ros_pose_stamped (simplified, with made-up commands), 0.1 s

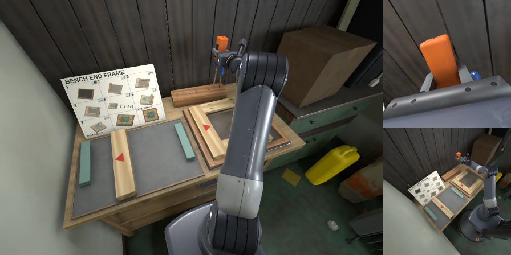R 750 -292 314, 100 1 -3, 1 -100 -10, 42. Base. Head -20 49. Camera 15 125 680, 62 -23 -75, -35 -94 0
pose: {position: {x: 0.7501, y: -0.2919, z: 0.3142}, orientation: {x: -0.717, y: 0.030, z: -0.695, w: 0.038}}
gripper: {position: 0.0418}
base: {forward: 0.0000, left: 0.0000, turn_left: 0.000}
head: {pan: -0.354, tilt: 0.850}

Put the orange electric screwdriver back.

pose: {position: {x: 0.7886, y: -0.2786, z: 0.2983}, orientation: {x: -0.707, y: 0.033, z: -0.706, w: -0.020}}
gripper: {position: 0.0319}
base: {forward: 0.0000, left: 0.0001, turn_left: 0.000}
head: {pan: -0.352, tilt: 0.848}
